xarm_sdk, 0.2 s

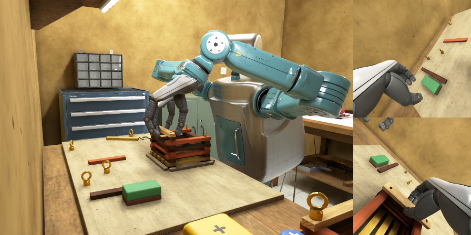R 513 110 143, 1 1 -100, 99 13 1, 17, tips 16 31 124, 21 63 125, 4 63 125. L 588 380 197, 0 0 -100, -97 24 0, 36, tips 15 -22 124, 21 -73 125, 4 -72 126. Base. Camera 788 960 338, -35 -92 -18, -93 36 1
right.set_servo_cartesian([512.7, 109.5, 143.3, 179.3, -0.2, 97.7])
right.set_gripper_position(153)
right.move_thumb(15.5, 31.0, 124.1)
right.move_index(20.6, 63.2, 125.0)
right.move_middle(3.8, 63.2, 125.0)
left.set_servo_cartesian([587.9, 379.8, 196.9, -179.9, 0.1, -103.8])
left.set_gripper_position(315)
left.move_thumb(15.1, -21.8, 124.3)
left.move_index(20.7, -72.5, 125.2)
left.move_middle(3.7, -72.3, 125.7)
base.move(0.0, 0.0, 0.0)

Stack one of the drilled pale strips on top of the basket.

right.set_servo_cartesian([512.7, 109.5, 139.3, 179.3, -0.2, 97.7])
right.set_gripper_position(25)
right.move_thumb(16.2, 43.0, 120.4)
right.move_index(20.3, 55.6, 122.8)
right.move_middle(3.9, 59.4, 123.3)
left.set_gripper_position(317)
left.move_thumb(15.2, -21.8, 124.3)
left.move_index(20.6, -71.7, 125.2)
left.move_middle(3.7, -71.9, 125.6)
base.move(0.0, 0.2, 0.0)
